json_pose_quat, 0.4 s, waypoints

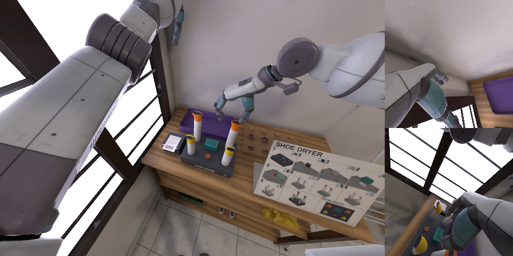R 506 -177 377, 0 -2 -100, 43 90 -2, 59, tips 22 18 153, 34 97 155, 9 97 155. L 923 47 548, -26 23 -94, -96 -4 26, 119, tips 21 14 152, 30 -130 154, 6 -130 154. Base. Camera 130 -4 712, 69 -3 -72, -5 -100 0
{"right": {"position": [0.506, -0.177, 0.377], "rotation": [0.000, 0.222, 0.975, -0.010], "gripper": 0.059, "thumb": [0.022, 0.018, 0.153], "index": [0.034, 0.097, 0.155], "middle": [0.009, 0.097, 0.155]}, "left": {"position": [0.923, 0.047, 0.548], "rotation": [0.013, 0.700, -0.692, -0.176], "gripper": 0.119, "thumb": [0.021, 0.014, 0.152], "index": [0.030, -0.130, 0.154], "middle": [0.006, -0.130, 0.154]}, "base": [0.000, 0.000, 0.000]}

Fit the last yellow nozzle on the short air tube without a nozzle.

{"right": {"position": [0.528, -0.160, 0.398], "index": [0.034, 0.096, 0.155]}, "left": {"position": [0.924, 0.047, 0.549], "thumb": [0.021, 0.013, 0.152]}}
